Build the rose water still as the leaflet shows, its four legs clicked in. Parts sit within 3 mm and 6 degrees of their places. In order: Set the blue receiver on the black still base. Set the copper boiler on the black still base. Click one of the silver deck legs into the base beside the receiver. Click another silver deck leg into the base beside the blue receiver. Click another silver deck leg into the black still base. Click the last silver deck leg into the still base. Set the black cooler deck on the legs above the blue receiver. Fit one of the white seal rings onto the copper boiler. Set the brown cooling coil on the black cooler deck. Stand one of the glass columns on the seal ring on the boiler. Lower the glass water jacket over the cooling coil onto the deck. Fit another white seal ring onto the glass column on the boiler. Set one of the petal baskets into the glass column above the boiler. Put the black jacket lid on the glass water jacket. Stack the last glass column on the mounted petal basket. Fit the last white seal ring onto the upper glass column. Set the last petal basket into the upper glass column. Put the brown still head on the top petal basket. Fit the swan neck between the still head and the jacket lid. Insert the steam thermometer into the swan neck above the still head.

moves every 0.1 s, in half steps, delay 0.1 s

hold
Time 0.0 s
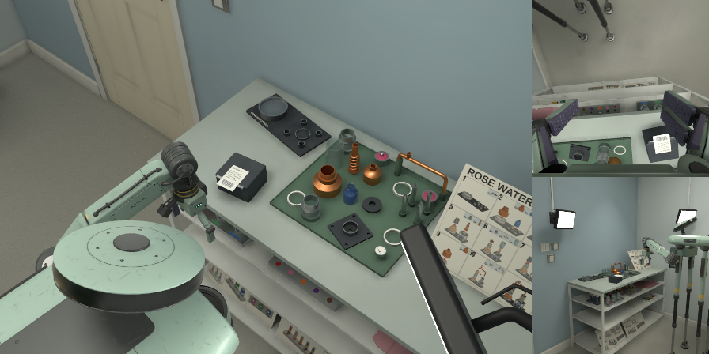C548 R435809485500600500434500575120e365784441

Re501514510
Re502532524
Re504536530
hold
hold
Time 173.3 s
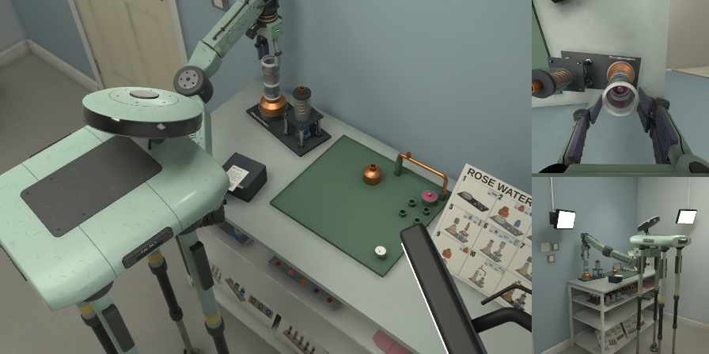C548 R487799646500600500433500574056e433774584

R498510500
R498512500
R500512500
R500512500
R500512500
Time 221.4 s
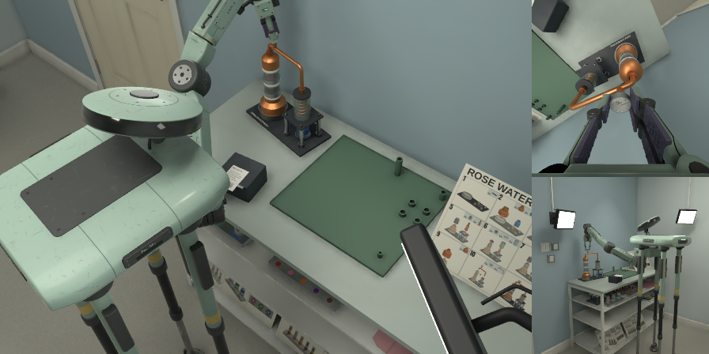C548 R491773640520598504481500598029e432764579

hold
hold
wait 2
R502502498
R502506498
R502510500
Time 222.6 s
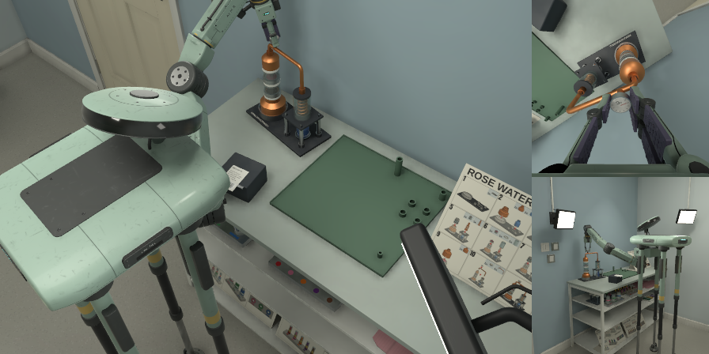C548 R491777640520598504481499598029e430767580

R500510500
R498508500
R500504500
hold
hold
R500504500500500502517
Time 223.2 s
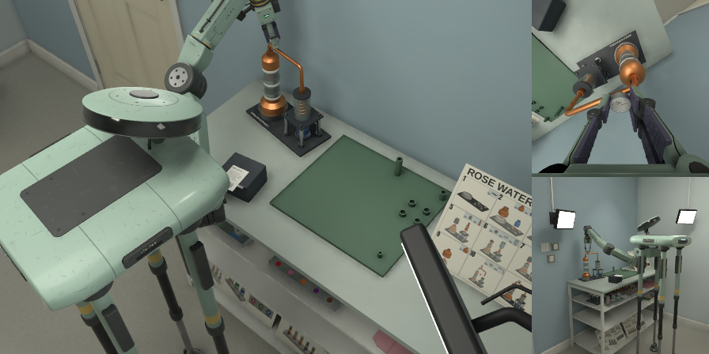C548 R491778639520598504481499598029e429768580

hold
hold
hold
hold
hold
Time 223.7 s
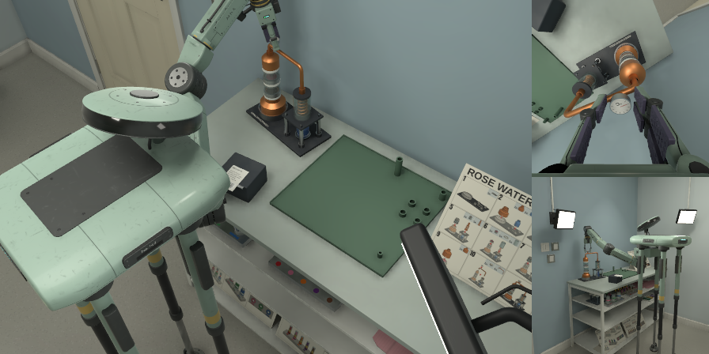C548 R491779639519598505481499598047e428768581

hold
hold
R496482500500500500540
R492464495500500500540
R484460473500500500540
R475470450500500500540e453488487
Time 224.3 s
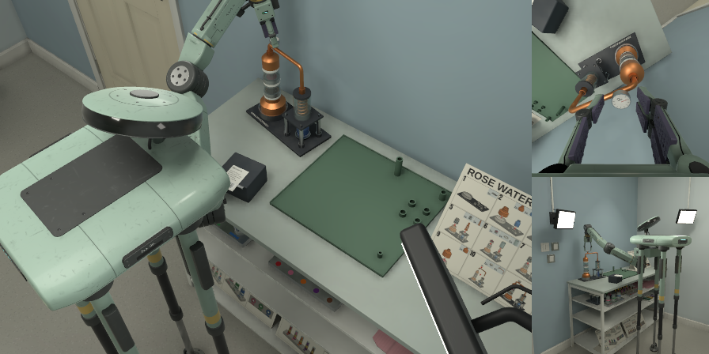C548 R490774638519598504481499598056e430766580

R467484428500500500540e425498485
R464498414498500500540e415508484
R464506406498500500540e415514482
R464508406498500500534e422516479
R466506408e432516478
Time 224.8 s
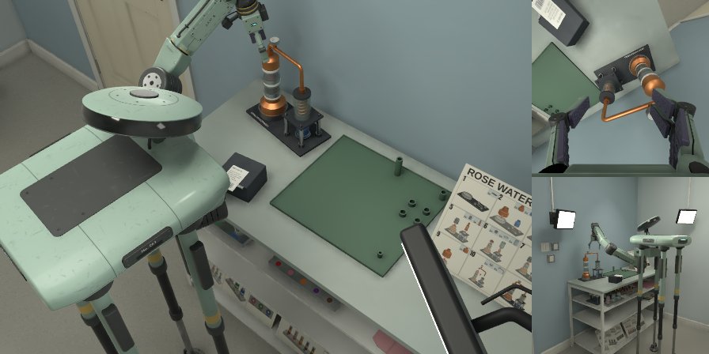C548 R480772615519598506481498598104e407767574

R471504418e444508478
R476504435e454496473
R483504455e469496478
R490502475e483498489
hold
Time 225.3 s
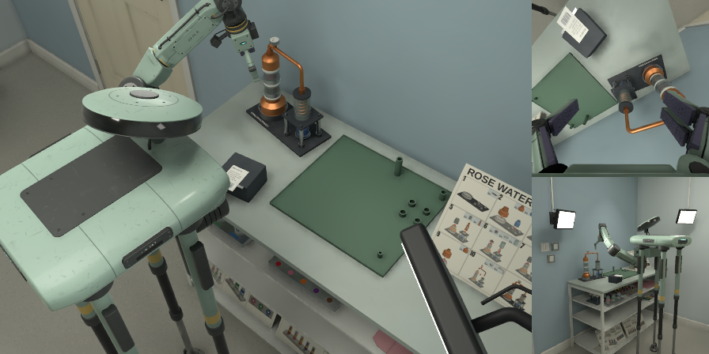C548 R475772599519598505481499598120e396767569

hold
hold
hold
hold
hold
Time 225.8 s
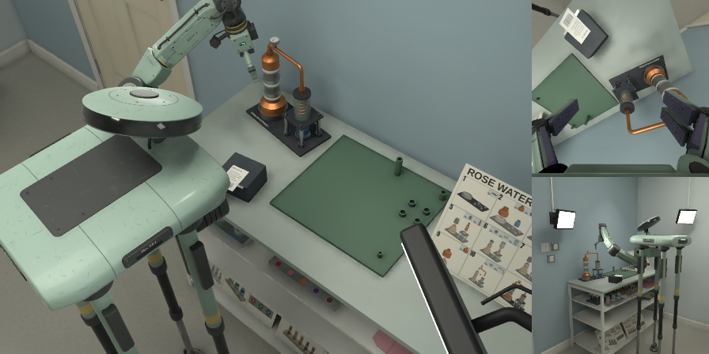C548 R474773599519598504481499598120e396767569

hold
hold
hold
hold
hold
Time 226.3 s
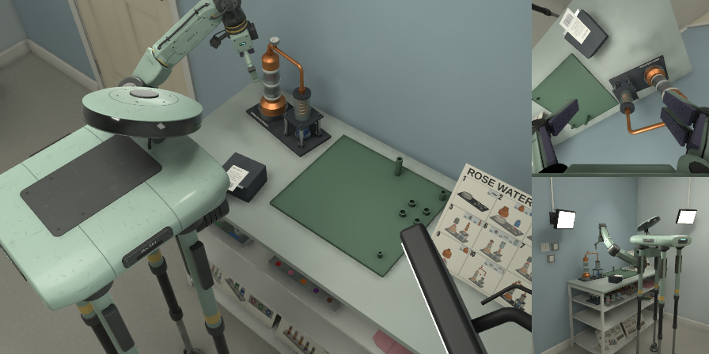C548 R474773599519598504481500598120e396767569

done
